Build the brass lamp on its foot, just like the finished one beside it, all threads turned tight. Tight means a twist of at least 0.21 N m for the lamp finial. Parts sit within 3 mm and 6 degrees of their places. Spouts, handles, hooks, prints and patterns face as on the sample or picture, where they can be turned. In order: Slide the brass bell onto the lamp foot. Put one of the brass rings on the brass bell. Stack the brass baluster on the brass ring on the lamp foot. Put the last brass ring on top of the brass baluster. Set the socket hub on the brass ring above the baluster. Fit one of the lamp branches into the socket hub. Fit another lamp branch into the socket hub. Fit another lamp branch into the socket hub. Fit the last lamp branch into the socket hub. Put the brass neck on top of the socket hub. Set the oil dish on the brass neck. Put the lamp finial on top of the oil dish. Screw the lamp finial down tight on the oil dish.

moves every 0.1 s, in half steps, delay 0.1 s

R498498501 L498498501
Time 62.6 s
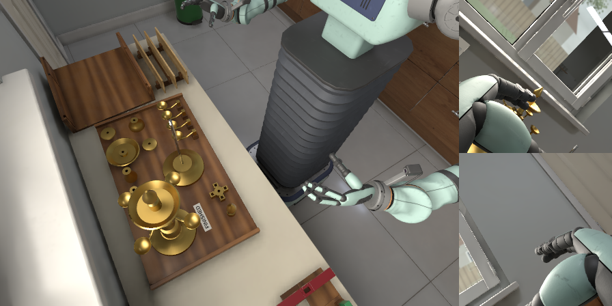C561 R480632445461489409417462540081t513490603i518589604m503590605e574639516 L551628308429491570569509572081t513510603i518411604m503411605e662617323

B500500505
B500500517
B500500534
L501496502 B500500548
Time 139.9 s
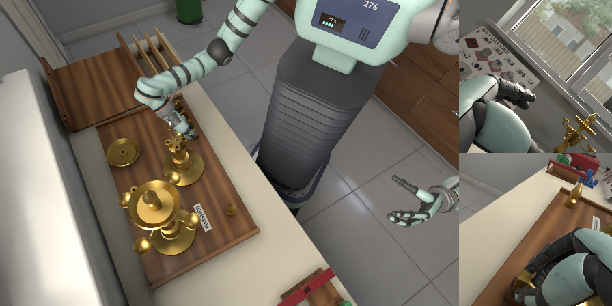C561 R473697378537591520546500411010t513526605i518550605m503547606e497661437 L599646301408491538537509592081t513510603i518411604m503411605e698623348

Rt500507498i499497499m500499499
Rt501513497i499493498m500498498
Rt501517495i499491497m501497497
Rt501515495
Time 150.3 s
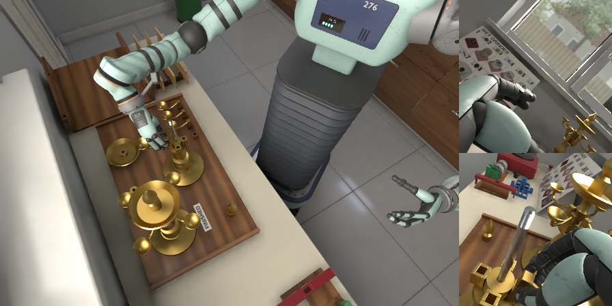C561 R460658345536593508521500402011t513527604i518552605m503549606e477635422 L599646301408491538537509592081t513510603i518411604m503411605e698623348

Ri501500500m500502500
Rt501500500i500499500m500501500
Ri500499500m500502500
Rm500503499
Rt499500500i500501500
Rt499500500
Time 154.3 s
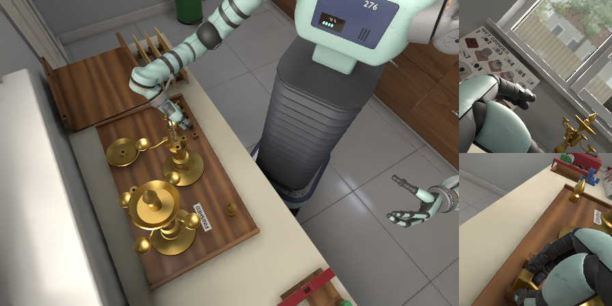C561 R468697389537591520547501412012t513525604i518551606m504550605e488656451 L599646301408491538537509592081t513510603i518411604m503411605e698623348

Rt500499500m500495500
Rm500495500
Rt500506498i500493498m500499499
Rt501511497i500490497m500498498
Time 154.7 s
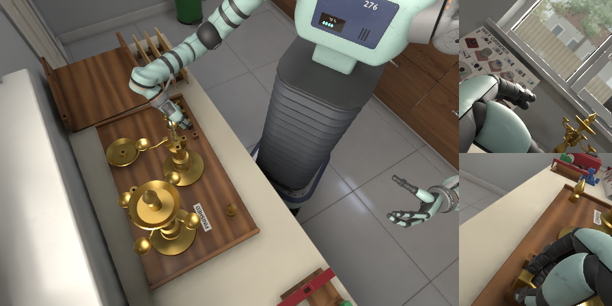C561 R468697389537591520547501412009t513526605i517551606m504545606e488656451 L599646301408491538537509592081t513510603i518411604m503411605e698623348

Ri500492498
Rt501510497i499492497m500497498
Rt501510497
Ri499491497
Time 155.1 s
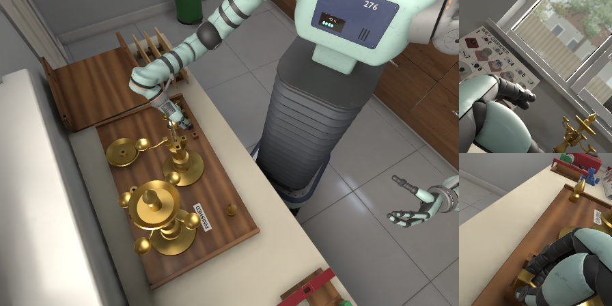C561 R468697389537591520547501412006t513528604i518549605m504545605e488656451 L599646301408491538537509592081t513510603i518411604m503411605e698623348

Rt501511497
hold
hold
R501482502t501512496i500490496
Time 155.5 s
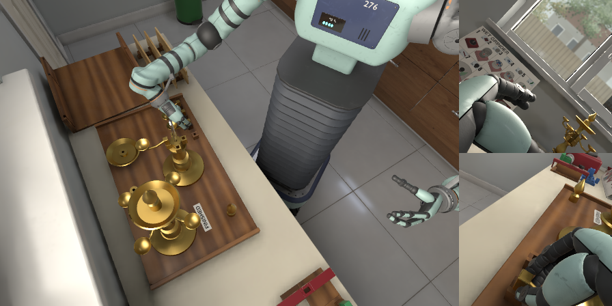C561 R468697389537591520547501412006t513528604i517549606m504545605e488656451 L599646301408491538537509592081t513510603i518411604m503411605e698623348

R501468502499502498500
R499460503500506500500
R500456500500510500500t502513495
R500450500502520499500t503515495i499490496m500496498e498496520
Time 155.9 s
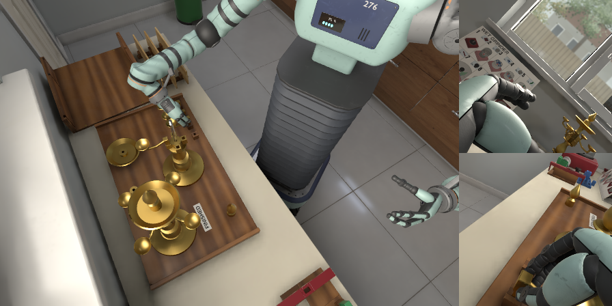C561 R468690389537591519544501410006t512528604i518548605m504546605e486654455 L599646301408491538537509592081t513510603i518411604m503411605e698623348

R500446500503530498500
R499446498504536500500
R500448496504536500500
R501450495503536498500
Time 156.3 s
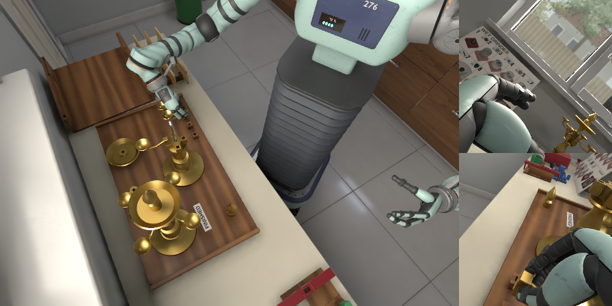C561 R468681388541590514526503403006t512528604i517548605m504546605e486653459 L599646301408491538537509592081t513510603i518411604m503411605e698623348

R499454494503536498500
R499456491503536498500e503500512
R501456490502536496500
R501458490502536496500
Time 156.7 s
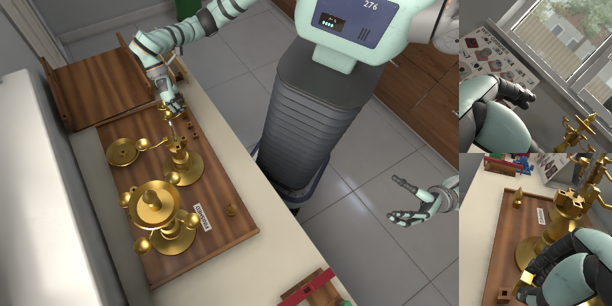C561 R468671386544590505498506400006t512528604i517548605m504546605e486652464 L599646301408491538537509592081t513510603i518411604m503411605e698623347

R499460491503536498500
R500462488503536498500
R499462487502536496500e496496500
R499464487502536496500
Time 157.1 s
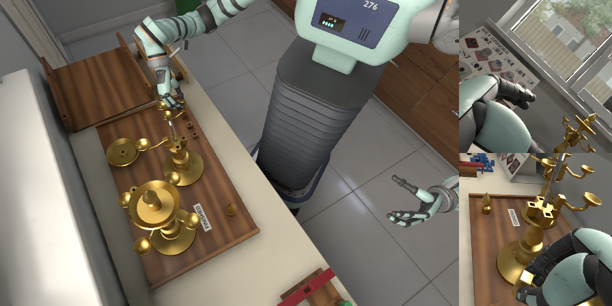C561 R467661382546589493468509406006t512528604i517548605m504546605e484650467 L599646301408491538537509592081t513510603i518411604m503411605e698623347

R500464484502536496500
R500466481502536496500
R499468479502536496500t504514495
R498468478501536497500e488492484
